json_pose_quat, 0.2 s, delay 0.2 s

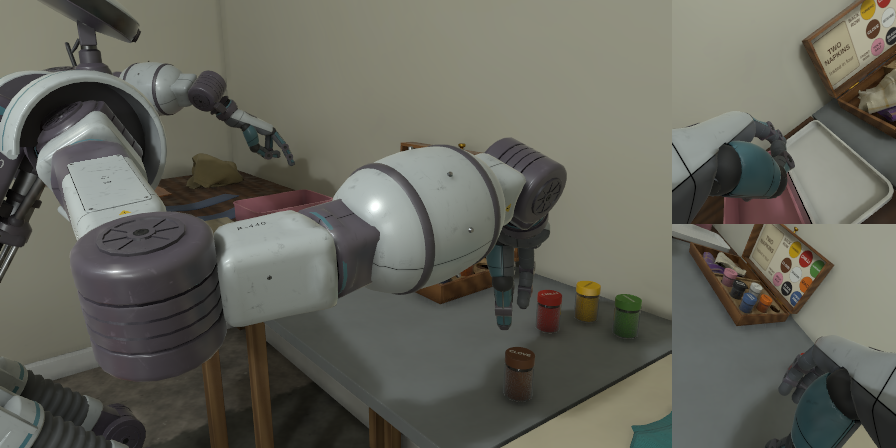R 543 -648 126, 2 1 -100, 88 48 2, 57, tips 21 19 153, 30 97 154, 6 97 155. L 646 277 206, 8 -1 -100, -98 17 -8, 0, tips 44 -96 117, 41 -136 150, 8 -50 80. Base. Camera -131 -1148 497, 56 78 -28, 81 -59 -4
{"right": {"position": [0.543, -0.648, 0.126], "rotation": [0.005, 0.511, 0.859, 0.008], "gripper": 0.057, "thumb": [0.021, 0.019, 0.153], "index": [0.030, 0.097, 0.154], "middle": [0.006, 0.097, 0.155]}, "left": {"position": [0.646, 0.277, 0.206], "rotation": [0.025, -0.642, 0.766, -0.030], "gripper": 0.000, "thumb": [0.044, -0.096, 0.117], "index": [0.041, -0.136, 0.150], "middle": [0.008, -0.050, 0.080]}, "base": [0.000, 0.000, 0.000]}

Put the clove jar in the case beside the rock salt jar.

{"right": {"position": [0.522, -0.679, 0.123], "rotation": [0.002, 0.535, 0.845, 0.007], "gripper": 0.058, "thumb": [0.021, 0.020, 0.153]}, "left": {"position": [0.646, 0.277, 0.207], "rotation": [0.025, -0.642, 0.766, -0.029]}}
